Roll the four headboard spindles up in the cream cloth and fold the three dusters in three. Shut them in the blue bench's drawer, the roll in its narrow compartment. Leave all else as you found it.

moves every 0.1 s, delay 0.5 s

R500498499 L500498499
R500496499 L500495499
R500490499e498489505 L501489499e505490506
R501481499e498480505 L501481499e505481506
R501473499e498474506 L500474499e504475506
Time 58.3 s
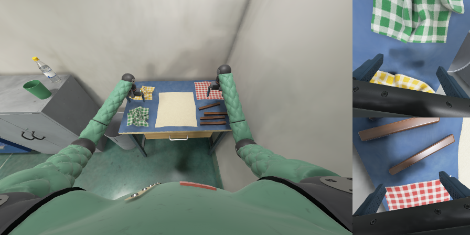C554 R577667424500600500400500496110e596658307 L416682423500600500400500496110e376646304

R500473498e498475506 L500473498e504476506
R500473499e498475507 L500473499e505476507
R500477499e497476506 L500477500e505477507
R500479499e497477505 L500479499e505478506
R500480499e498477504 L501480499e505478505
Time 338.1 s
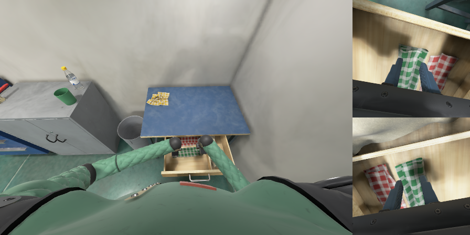C554 R545727336500599514504514401035e611672220 L495727332500599514496486599035e379663278

L500499499501500500500
hold
hold
hold
hold
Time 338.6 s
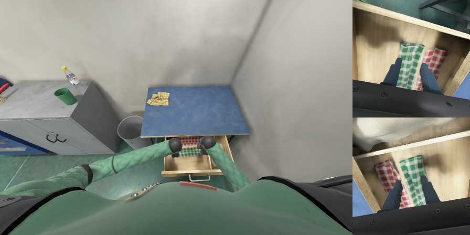C554 R545719335499598521504521402038e613671216 L495719330500598520496480598038e377663278

R490510502497500500493 L509510504497500500493
R480520504494500500500 L519521509494500500500
R477524506493500499500 L521525510493500500500
R482522504493500499493 L517522507493500499493
R486520501493500500493 L512520504493500499500
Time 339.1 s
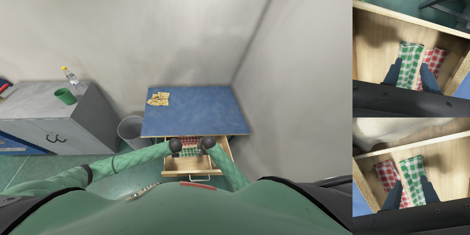C554 R545719335499598521504521402038e613671216 L495719330500598521496479598038e377663278

R491518499493500500493e484507512 L507519501494500500493
R495517498495500500493 L504517499495500500500
R498517498496500500500 L501517498496500499500
R500515499497500500500 L499514499496500499500
R500512499497500500500 L499513499497500500500
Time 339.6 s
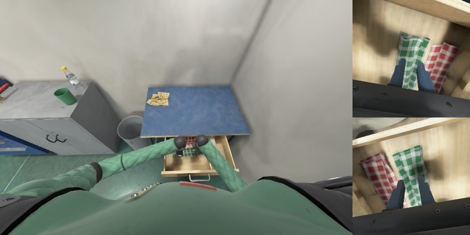C554 R537729336500599511504511401027e604675223 L503729334500599511496489599024e387666281

R499510498 L500510498498500500500
R499508496 L500508496
R500507494 L500507495
R500507494 L500507494
R500505495 L500505495
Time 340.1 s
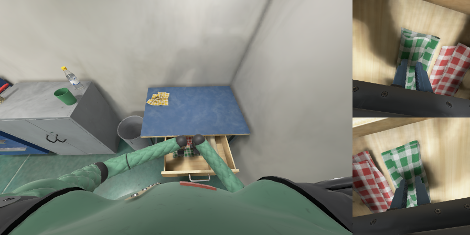C554 R535739336500600502504502400017e600677227 L505739334500600501496499600017e392668281

R500502496500500500505 L499502496501500500505
R500500499 L499501498
R499500501500500499509 L499500500500500500504
R499500502 L499500502
R500499503500500500505 L499500503500500500505
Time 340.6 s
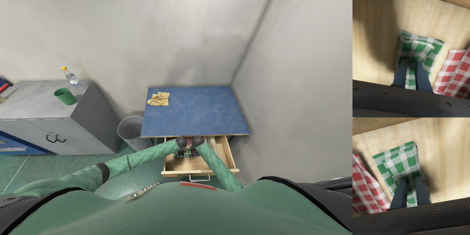C554 R535744335500600500504500400017e599677226 L505744332500600499496501600017e393669280

R500499503 L499499504
R500499503500500500505 L499500504500500500505
R499499503 L499500503
hold
L499499501
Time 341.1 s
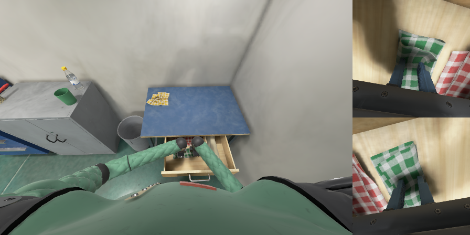C554 R535745335501600500504500400026e599677227 L505745332500600500496500600026e393669280

R500499499
hold
hold
hold
R500499490 L500500490
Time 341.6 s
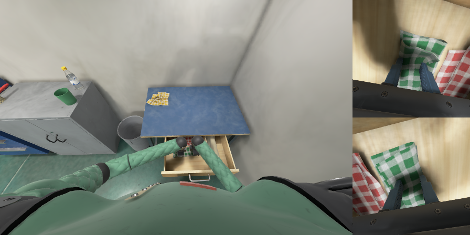C554 R535745336500600500505500400036e599677228 L505745334500600500496500600036e393669281

R501499480e501499485 L501500481
R501499476 L501499477
R500499477 L500500477
R500499479 L501500479
R501500481 L501500482
R501500482 L500500483
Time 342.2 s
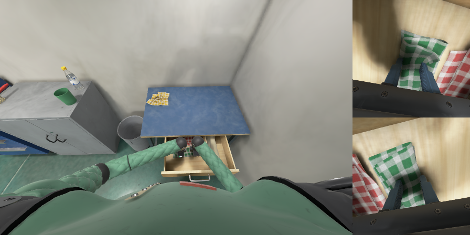C554 R535745333500600500505500400036e599677227 L505745331500600500496500600036e393669280

R501499484 L500500484
R500499485 L500500485
R500499486 L500500486
R500499488 L500500489
R500499489 L500500490
